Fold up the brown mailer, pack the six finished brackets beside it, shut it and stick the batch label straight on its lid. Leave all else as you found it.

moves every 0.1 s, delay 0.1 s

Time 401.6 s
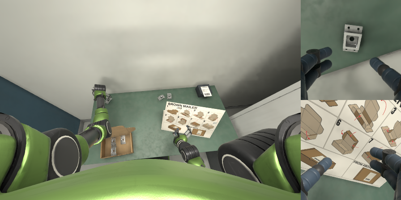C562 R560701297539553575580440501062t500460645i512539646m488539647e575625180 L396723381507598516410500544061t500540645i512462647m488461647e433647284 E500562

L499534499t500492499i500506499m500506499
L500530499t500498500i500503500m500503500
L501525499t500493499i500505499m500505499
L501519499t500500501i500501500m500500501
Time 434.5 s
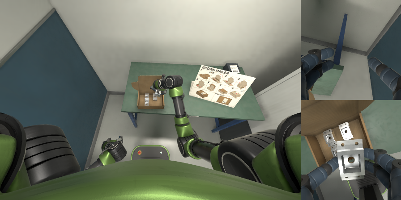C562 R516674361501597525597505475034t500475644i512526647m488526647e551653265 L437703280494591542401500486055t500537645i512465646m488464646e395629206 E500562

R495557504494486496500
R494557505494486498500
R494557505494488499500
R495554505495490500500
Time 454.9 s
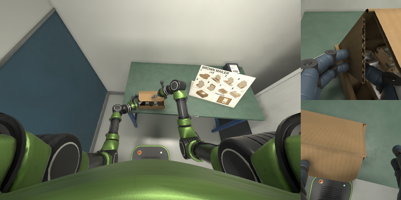C562 R525687363498592538596491526126t500423645i512574647m488574647e553653262 L477707370535538586592500462000t500506642i512489644m488491644e445655248 E500562

R501494495t500505502
R501490490t500505502
R501491490
hold
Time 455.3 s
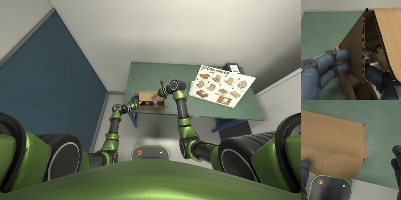C562 R525686362499592539596490526126t500424645i512574647m488574647e553653262 L477707369535538585592500462000t500506642i512489644m488491644e445655247 E500562

Rt500504502
hold
hold
R502504497500502499500
R503507495500503499500t500502501 Lt500484490i500512495m500513494
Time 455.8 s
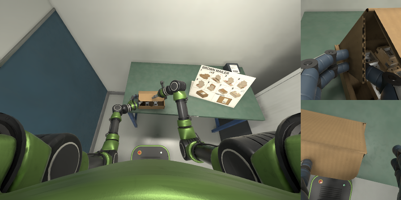C562 R525685360499592539596490525126t500426646i512574647m488574647e553654260 L477707369535538585592500462000t500506642i512489644m488491644e445655247 E500562

R503507495500503499500 Lt500494497i500504499m500504498
Lt500501500i500499500m500499500
Lt500502500i500498500m500498500
Rt500502500 Lt500503500i500497500m500497500
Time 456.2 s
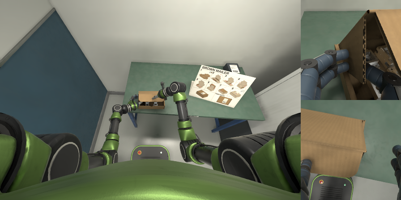C562 R525687359500592539597490523126t500425646i512574647m488574647e554654259 L477707369535538585592500462001t500507642i512489644m488491644e445655247 E500562

Lt500503500i500496500m500496500
Lt500511501i500491501m500492501
Lt500511503i500492502m500491502
Lt500510503i500495502
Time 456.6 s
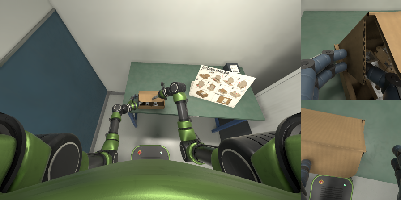C562 R525687359501592539597490522126t500425645i512574647m488574647e554654259 L477707369536539585592500461010t500512642i512484644m488486645e445655248 E500562

hold
Lt500503501i500499501m500498501
hold
Rt500503502 L499498497t500502500i500499500m500498500
L495495487500502500500i500499500m500498500
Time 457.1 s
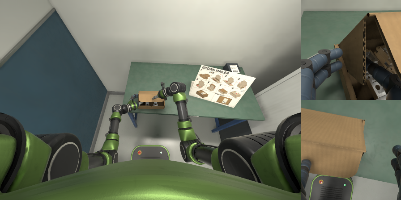C562 R525687359501592539597490523126t500425645i512574647m488574647e554654259 L477707369536539585592500461027t500523645i512478647m488479647e445655248 E500562

L489491475500504500500t500502500i500498500m500497500
L485488466500506500500
L482487466499505500500t500504500i500496500m500496500
L482489478496501501500
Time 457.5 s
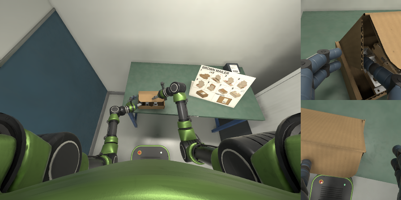C562 R525687359500592539597490523126t500425646i512574647m488574647e553654259 L474705362539539584591500458031t500524645i512477647m488476647e445655242 E500562

Rt500503501 L482492491493497503500t500504500i500496500m500497500
L482495501491494504500t500504500i500496500m500496500
L482496504489493504500i500496500m500496500
L481496505489492504500t500505500i500495500m500495500
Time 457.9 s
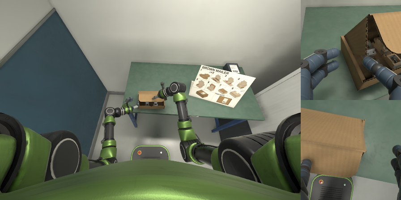C562 R525687360501592539597490523126t500425646i512574647m488574647e554654259 L467702358537545581591500459039t500529646i512472647m488473647e447654238 E500562

Rt500503501 L481495504489492504500
L482495504489492504500t500505500i500495500m500495500
L482495504489492504500
R501500500 L482495504490492504500t500505500i500494500m500494500
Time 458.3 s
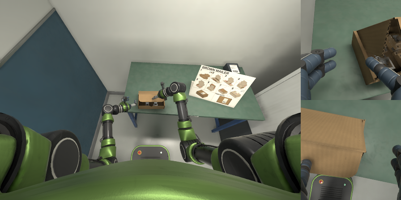C562 R525687359500592539597490523126t500425646i512574647m488574647e554654259 L461701359527557577595499467049t500534645i512468647m488468647e447654239 E500562

L483495505490492504500i500496500m500496500
L488494508489493504500t500506500i500494500m500494500
L494493512489493504500t500504500i500497500m500496500
L499493516489494504500t500506500i500494500m500494500
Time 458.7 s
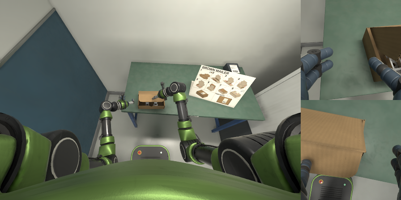C562 R525687359501592539597490523126t500425645i512574647m488574647e554654259 L455700361517568571597500476059t500539646i512462647m488463647e446655241 E500562

L501493517489494504500t500504500i500496500m500496500
L501493518488494504500t500506500i500494500m500494500
L501493517488494503500t500504500m500496500
Rt500503501 L501493517488495503500t500506500i500494500m500494500
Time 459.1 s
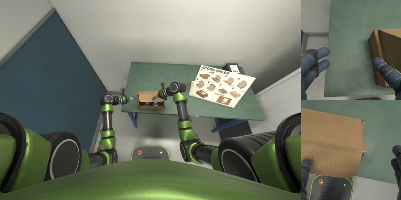C562 R525687359501592539597490523126t500425645i512574647m488574647e554654259 L454698367509577563599502483070t500544646i512457647m488457647e445655249 E500562

L501492517489495503500t500504500
L502492517489495504500t500506500i500494500m500494500
L502492517489494504500t500504500
L501492517489494504500t500505500i500494500m500494500
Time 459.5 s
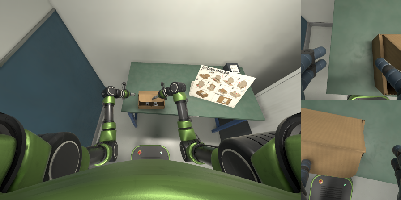C562 R525687359501592539597490523126t500425645i512574647m488574647e554654259 L454696373502586552599504489082t500550646i512451647m488451647e444654260 E500562

L501492516488494504500t500504500
L501492516488495504500t500506500i500494500m500494500
L502493516489495503500
L507494512492496502500t500505500i500495500m500495500
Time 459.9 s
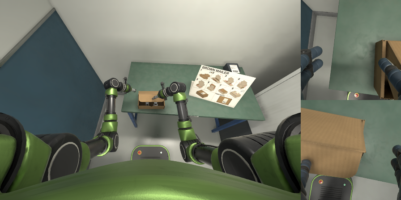C562 R525687359501592539597490523126t500425645i512574647m488574647e554654259 L454694378494592539600508495093t500556646i512445647m488445647e444652271 E500562

Rt500503502 L513495507495497502500t500505500i500495500m500495500
L520497502497499501500t500505500i500495500m500495500
L523498499t500505500i500495500m500495500
L525499498t500505500i500495500m500495500
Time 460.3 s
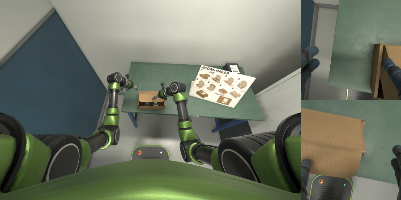C562 R525687359501592539597490523126t500425646i512574647m488574647e554654258 L458692381491594532599511498106t500562646i512439647m488439647e445650278 E500562

L525499498t500505500i500495500m500495500
L525499498t500504500i500495500m500495500
L525499498t500504500i500495500m500495500
Rt500504501 L525499498t500504500i500496500m500496500
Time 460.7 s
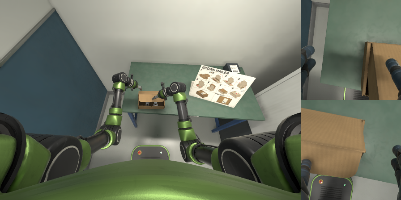C562 R525687359501592539597490523126t500425646i512574647m488574647e553654258 L467692381491595531599511498119t500569646i512432647m488432647e448650278 E500562

L525499497t500505500i500496500m500496500
L525499497t500504500i500496500m500496500
L524499497t500503500
L517502494m500499500
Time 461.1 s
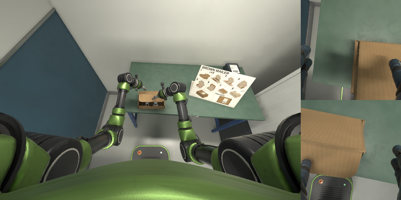C562 R525687359501592539597490523126t500425645i512574647m488574647e553654258 L476692380491595531599510498126t500574646i512426647m488426647e450649278 E500562

L510506490
L503509487
L501510487
L500507490
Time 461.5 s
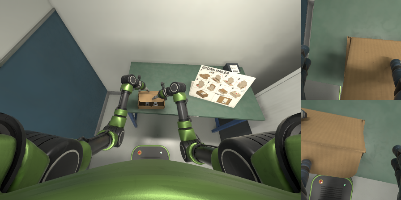C562 R525687359500592539597490523126t500425645i512574647m488574647e553654258 L479694378491595531599510498126t500575646i512426647m488426647e450650276 E500562

hold
Rt500502501 L500502497
hold
hold
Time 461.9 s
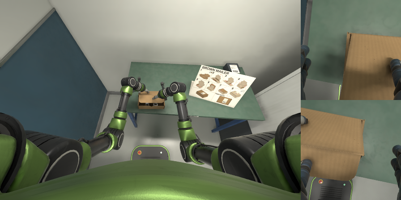C562 R525687359501592538597490523126t500426646i512574647m488574647e553654258 L479695376491595531600510499126t500575646i512426647m488426647e450651274 E500562

R500508497 L500502497
R500517495 L500503496
R500524492t500501501 L500504495
R501525493 L501503495
R500522497 L500503496
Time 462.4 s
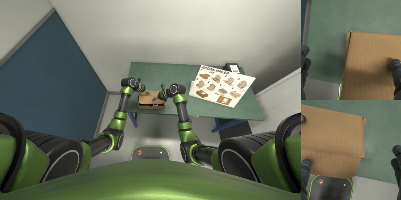C562 R525691358500592538597490523126t500425646i512574647m488574647e554654256 L479696375491595531599510498126t500575646i512426647m488426647e450651273 E500562

R500517502 L500503496
R500514504 L500504496
R500511506 L500504496
R500511505t500503500 L500504495
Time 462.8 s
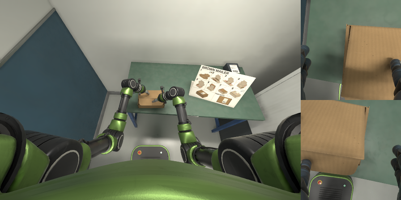C562 R525697358500592539597490523126t500424646i512574647m488574647e554654255 L479698374491595531599510498126t500575646i512426647m488426647e450651272 E500562

R500511505 L500504495
R500512503 L500504495
R500512500 L500505495
R500512498 L500506495
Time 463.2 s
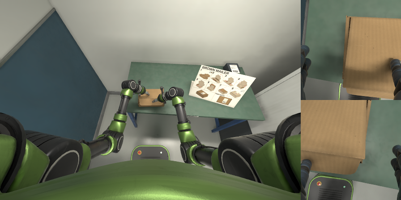C562 R525701359501592538597490523126t500426645i512574647m488574647e554654256 L479699372491595531599510498126t500575646i512426647m488426647e449652271 E500562

R500512496t500501501 L500506495
R500512496 L499506495
R500512496 L499506495
R500512496 L499506495
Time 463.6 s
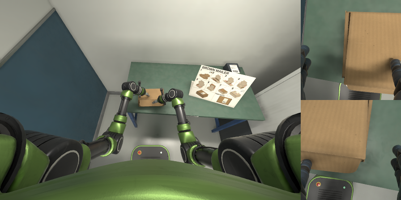C562 R525705358501592539597490523126t500426645i512574647m488574647e554654255 L479701371491595531599510498126t500575646i512426647m488426647e449652269 E500562

R500510496 L500506496
R500509495 L500506496
R499508495t500500501 L500506496
R499506496 L500504497
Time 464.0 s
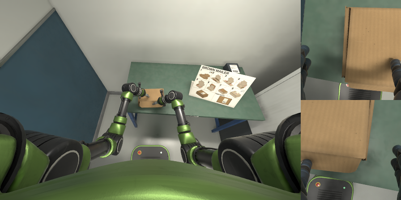C562 R526709357501592539597490523126t500426646i512574647m488574647e554654254 L479704369491595531599510498126t500575646i512426647m488426647e449653268 E500562

hold
R500501499
Rt500501500
Rt500501499
hold
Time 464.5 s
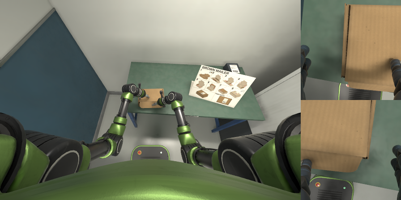C562 R525710356501592539597490523126t500425646i512574647m488574647e554654253 L479705369491595531599510498126t500575646i512426647m488426647e449653267 E500562

R501498493
R501495482
R502489474 L501496502503499500500
R501481473 L503489506509498500500
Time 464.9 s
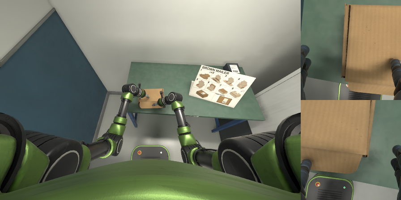C562 R526710354501592539597489523126t500426645i512574647m488574647e554655251 L479705369491595531599510498126t500575646i512426647m488426647e449653267 E500562

R501480480t500499500 L505485513511498500500
R500486489 L506486522
L507492528
L507499532
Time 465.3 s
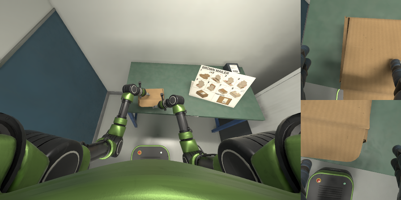C562 R526704348501592539597489522126t500425645i512574647m488574647e555655245 L480701374490591540599510501126t500575646i512426647m488426647e449653267 E500562

L507505531
L506508527
L505509522501500500500
L505510518
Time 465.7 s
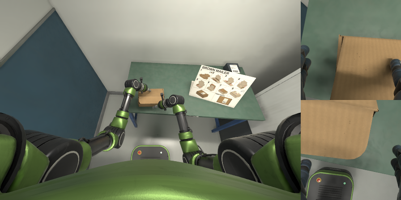C562 R526704347501592539597489522126t500425645i512574647m488574647e555655244 L483702385490591540599510501126t500575646i512426647m488426647e452649278 E500562

L504508512
R500499499 L502505506
hold
hold
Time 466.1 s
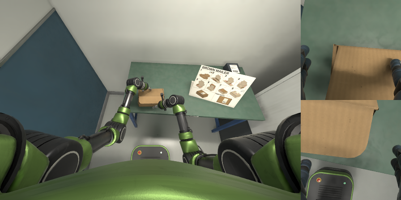C562 R526704347501592539597489522126t500425645i512574647m488574647e555655244 L484705389490591541599510501126t500575646i512426647m488426647e453648282 E500562

hold
hold
hold
R500487498
R500476498
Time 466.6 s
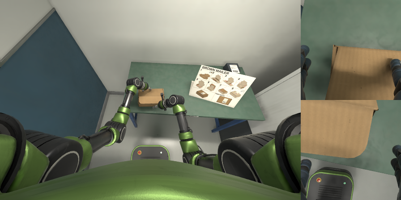C562 R526704347501592539597489522126t500425645i512574647m488574647e555655244 L484705389490591541599510501126t500575646i512426647m488426647e453648282 E500562

R500468500
R499468504
R498475509
R497483513500499500500
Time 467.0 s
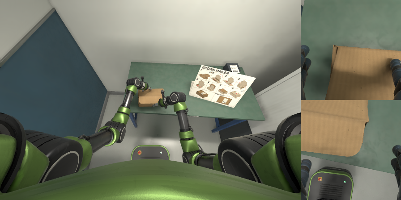C562 R526694348501592539597489522126t500425645i512574647m488574647e555655245 L484705389490591541599510501126t500575646i512426647m488426647e453648282 E500562

R496493515500498500500 L500501498
R496501514500498500500 L500502497
R497506510500498500500
R498509506
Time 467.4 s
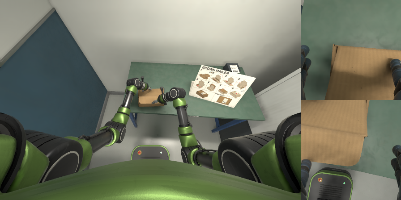C562 R525692353501592539596489524126t500425645i512574647m488574647e554655251 L484706389490591541599510501126t500575646i512426647m488426647e453648281 E500562

R499510504
R500511504
R500512505
R500512506
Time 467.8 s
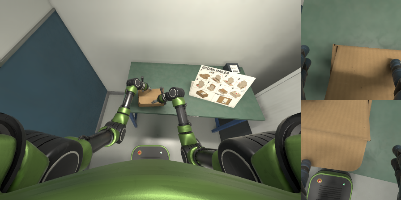C562 R524695355500592539596489525126t500424645i512574647m488574647e554654253 L484706389490591541599510502126t500575646i512426647m488426647e453648281 E500562

R500511507
R500510509t500501501
R500509510
R499507511
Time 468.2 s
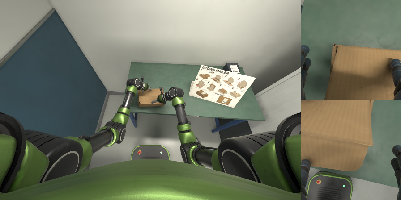C562 R524699357500592538596490526126t500424645i512574647m488574647e554654255 L484706389490591541600510502126t500575646i512426647m488426647e453648281 E500562

R499506512t500502501
R499505513
R500505514t500503501
R500504513
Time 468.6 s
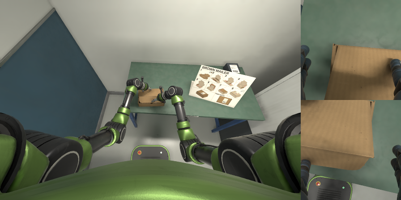C562 R524702361500592538596490526126t500423645i512574647m488574647e553654259 L484706389490591541600510502126t500575646i512426647m488426647e453648281 E500562

R500502510
Rt500504501
hold
Rt500504502
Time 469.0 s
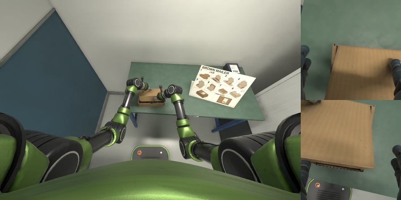C562 R524703364500592538596490526126t500424645i512574647m488574647e553653262 L484706389490591541600510502126t500575646i512426647m488426647e453648281 E500562

Lt500499499
hold
R500501501t500505502
R500504503 L500501498
R500506503 L500502498
